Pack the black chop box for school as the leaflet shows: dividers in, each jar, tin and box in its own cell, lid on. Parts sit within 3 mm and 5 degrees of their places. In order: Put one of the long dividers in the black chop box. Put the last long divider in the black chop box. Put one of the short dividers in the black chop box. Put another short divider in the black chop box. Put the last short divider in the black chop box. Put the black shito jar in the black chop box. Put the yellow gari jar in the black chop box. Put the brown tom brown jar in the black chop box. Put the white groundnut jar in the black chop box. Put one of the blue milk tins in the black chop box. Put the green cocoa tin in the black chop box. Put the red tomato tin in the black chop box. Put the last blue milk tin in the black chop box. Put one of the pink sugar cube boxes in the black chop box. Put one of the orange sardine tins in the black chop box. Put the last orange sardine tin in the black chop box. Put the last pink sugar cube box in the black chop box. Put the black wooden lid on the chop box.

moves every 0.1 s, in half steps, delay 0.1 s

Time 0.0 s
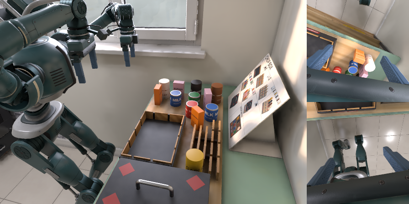C532 R440576421499600500489500401110e403534358 L469591492500600500511500599110e445547562

hold
B502499496
B505497485
B511494471
B516490457
B520487445
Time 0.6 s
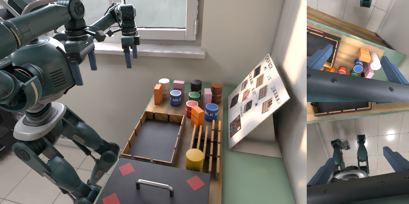C532 R439576413499600500481500402110e398534352 L474591481500600500518500598110e456547553

B523485436
B526484429
B527483426
B527483426
B525483429
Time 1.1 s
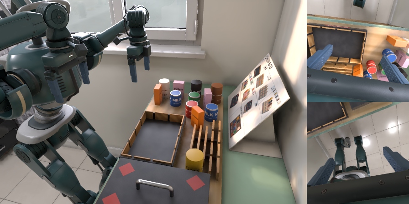C532 R434576385499600500457500410110e378535337 L485591442500600500543500590110e486547516

B523485436
B520487445
B516491457
B511494469
B505497484
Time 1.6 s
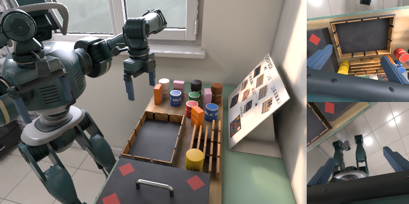C532 R426576366499600501441500420110e362535330 L486591413500600500559500581110e501547485

hold
hold
hold
hold
hold
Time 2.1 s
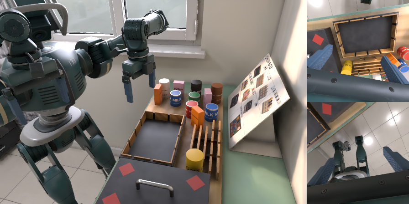C532 R425576366499600500440500420110e361535330 L486591412500600500560500580110e501547484

hold
L503500500500498500460
L513500499500490500460
L527500500500478500460
L551502499500456500460
L575506499500436500460
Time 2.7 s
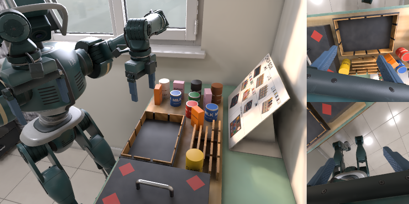C532 R425576366499600500440500420110e361534330 L489591412500600500553500585086e501548485

L593524498500422500460
L603546497500412500460e507516499
L603568497500412500460e509522495
L599582495500416500465e512530489
L596590495500420497500
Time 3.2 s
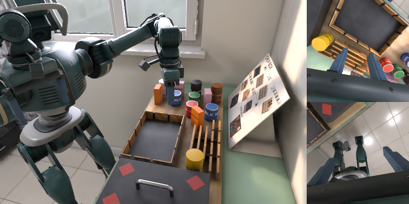C532 R425576366499600500440500420110e361535330 L512600411499600500485500599041e503551485

L594592495500422497500
L592592496499422499500
L592590496499422499500
L588590495500424500500
L579586495500432500500
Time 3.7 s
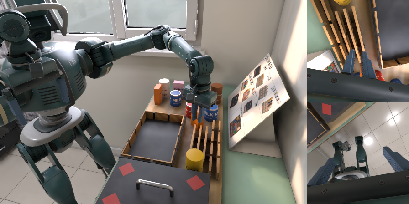C532 R425576366499600500440500420110e361535330 L538624411499600500422499563015e507563478

L558566495500450497500
L537542496500470497500
L517520498499486499500
hold
hold
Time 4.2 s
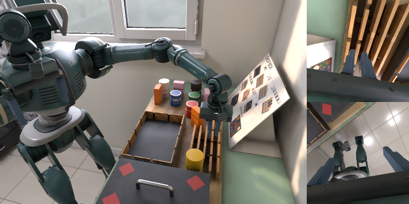C532 R425576366499600500440500420110e361535330 L551640410499600500404499527015e507572469

hold
hold
L500512500499500499500
L501524501
L500536503
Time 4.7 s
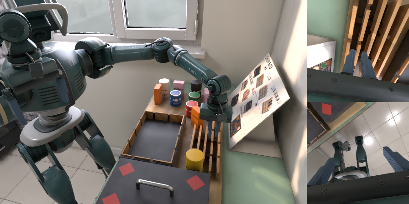C532 R425576366499600500440500420110e361535330 L551641410500600500404500527015e507573469

L501542501
L500534500
L500522500499500499485
hold
hold
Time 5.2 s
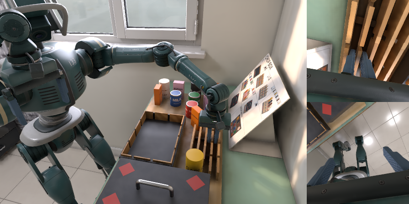C532 R425576366499600501440500420110e361535330 L551649411500600499404501527009e507577469

hold
hold
L500486500
L500470500e500480500
L500442500e499464501
L500420500
